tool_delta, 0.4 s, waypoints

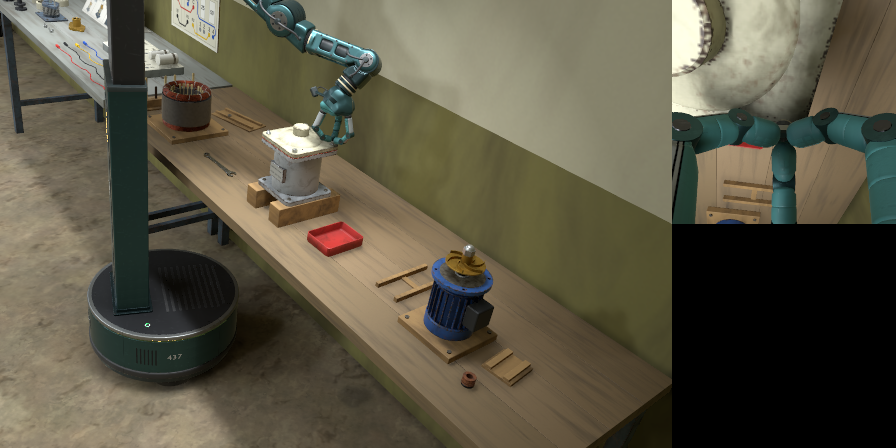R 93 756 1733, 0 100 0, 95 0 32, 8, tips 0 -12 136, 10 6 136, -11 6 137. Base. Camera 986, 7 51 86, 99 -13 0

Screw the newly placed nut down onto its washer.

R500500501500500420508t500496500i504502500m497502500 B500500500
